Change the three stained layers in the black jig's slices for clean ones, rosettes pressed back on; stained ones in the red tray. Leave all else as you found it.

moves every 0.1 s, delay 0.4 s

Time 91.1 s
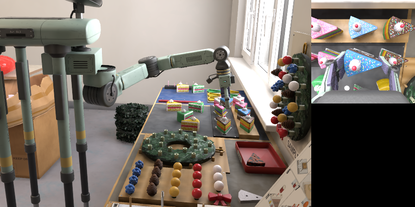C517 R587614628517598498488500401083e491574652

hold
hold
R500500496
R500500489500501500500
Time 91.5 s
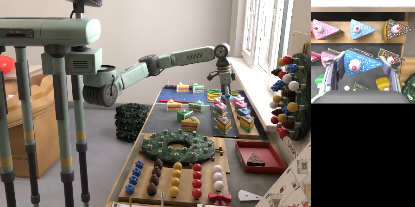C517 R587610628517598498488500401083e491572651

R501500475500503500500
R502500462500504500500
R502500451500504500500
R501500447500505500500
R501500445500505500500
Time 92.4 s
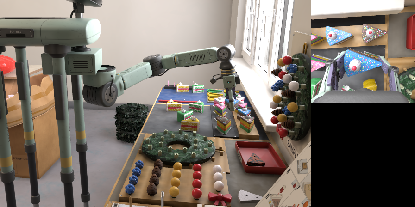C517 R588610606517598497481500402083e498571646

R502500445500505500500
R502500445499505500500
R502499445499506500500
R502500447500505500500
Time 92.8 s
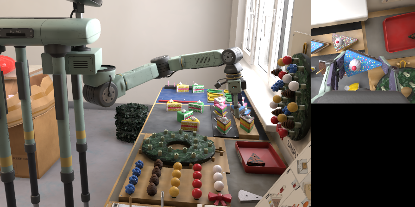C517 R589610582517598496473500404083e508571637

R501500449500505500500
R501502460500504499500
R501505474
R501514486499501500500
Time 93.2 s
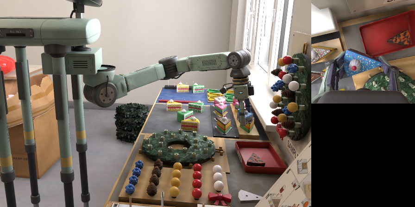C517 R590610558516599494466500406083e517569624

R500522495
R500520499
R500511501
R500504501
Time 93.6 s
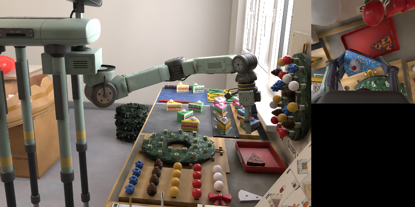C517 R591611541516599494461501408083e523569612

hold
hold
hold
R499506500
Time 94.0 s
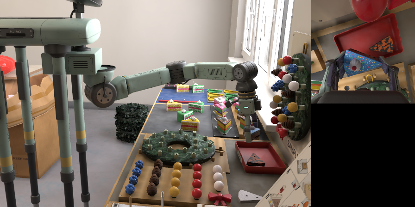C517 R591619539516599493460500408083e524573612

R498513500
R499523500
R500531500
R500531500
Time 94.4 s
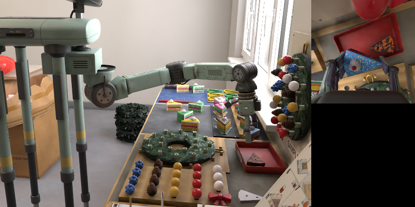C517 R591619539516599493460500408083e524573612

R500525501
R500515501
R500507500
hold
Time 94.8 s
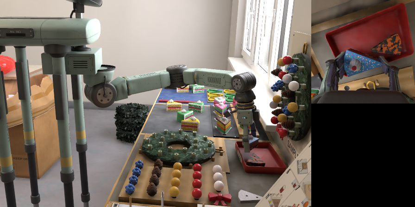C517 R591631539515599493460500408083e524577613

hold
R500501500500500500510
R500501500500500500508
R500501500
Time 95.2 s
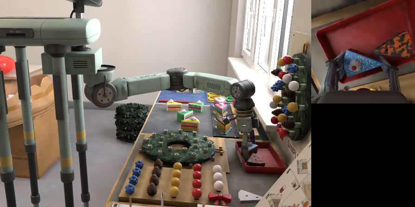C517 R591636540516599493460500408083e524581614

hold
R500498500500500501500
R500496500501500503500
R500495500502500504500
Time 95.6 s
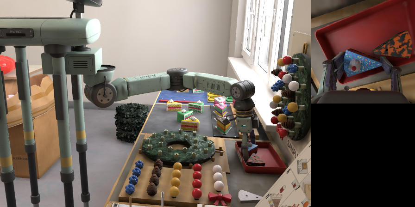C517 R591636540516599494460500408091e524581614

R500495500502500503500
R500497499501499502500
hold
R500500500500500501486
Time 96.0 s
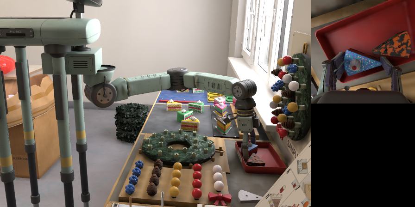C517 R591635540513599494460500408091e525581613

hold
hold
hold
hold
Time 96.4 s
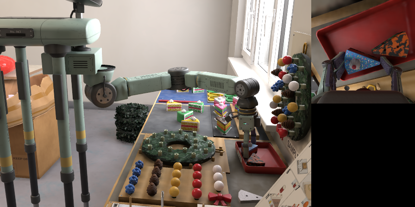C517 R590634539510599496461500408091e526580610

R500500501500500500493
R500498501500500500504
R500494500
R500484500
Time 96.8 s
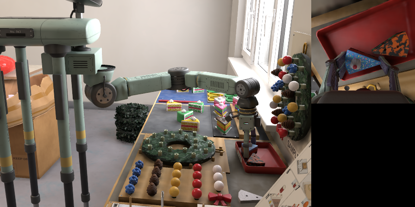C517 R590634539510599496461500408083e526580610

R500471500
R499462498500499500500
R497458495500497500500
R492464487501490500500
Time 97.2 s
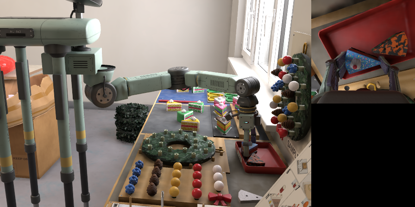C517 R590632540510599496461500408083e526579610

R485475474501480500500
R481488462500473500500
R483497455500469500500
R486500451500466500500
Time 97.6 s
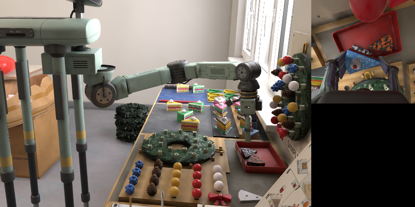C517 R590616538510599496465500406083e525572609

R488500448499465500500
R491500447499465500500
R493500448500466500500
R494500448500466499500
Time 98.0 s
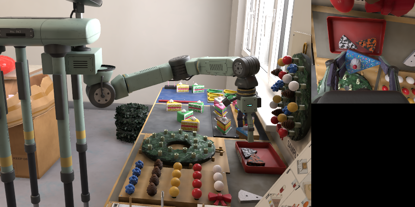C517 R582611521510599501506501400083e527565598

R495500448500466499500
R494500447499465499500
R494501448500465499500
R494500454500469499500
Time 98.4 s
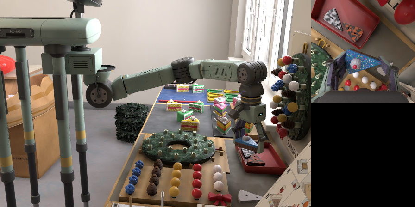C517 R579611498508600506556501417083e529563574

R495500463500476499500
R497500477500485499500
R498500489500493499500
R500504497500497499500
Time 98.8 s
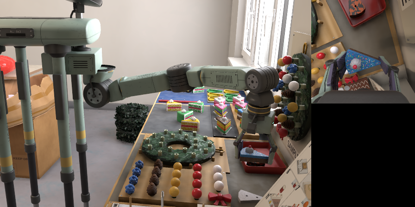C517 R576611475503599510590501456083e523565546

R501509499
R501511500
R500509500
R500506500
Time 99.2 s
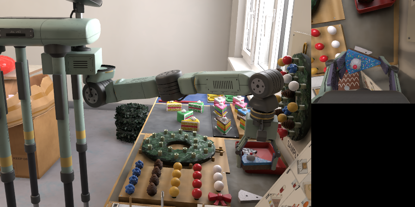C517 R575611466503599510597500474083e513568526

hold
hold
hold
R498503498
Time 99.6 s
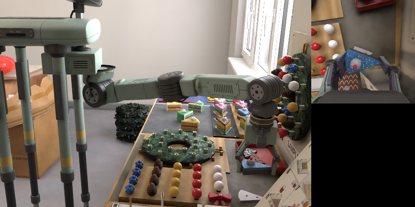C517 R575615466503599510597500475083e515569528

R497509495
R498520496
R500528498
R501530500
R500529500
